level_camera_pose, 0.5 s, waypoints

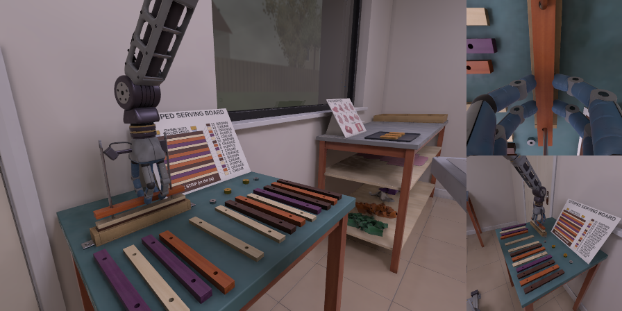R -217 222 545, 1 100 0, -70 1 72, 16, tips 18 -15 146, 18 16 146, -18 16 146, -18 -16 145. Base. Camera 1132, -1 23 97, 100 4 0
R446555386501600500430501572016t500500500i500500500m500500500r500500500 B500500500

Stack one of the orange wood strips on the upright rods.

R446559386500600500430500572012t500499500i500500501m500500501r500500501
